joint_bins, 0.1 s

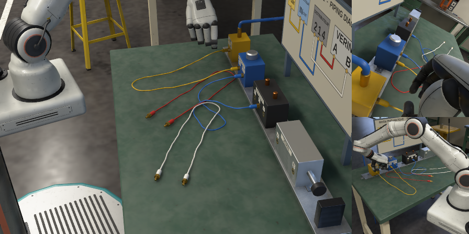R joints -14 47 71 -65 97 110, 719 14 933, 15 -6 -99, -36 -93 0, 8, tips 24 45 154, 25 88 156, 9 61 105, -14 57 93, -31 55 85. Torso joints 538. Base. Camera -68 -1421 1778, 32 75 -58, 91 -42 -4

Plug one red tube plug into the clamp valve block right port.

128 129 127 128 129 128 15 128 128 128 128 128 128 128 128 128 128 128 128 128 128 128 128 125 116 128
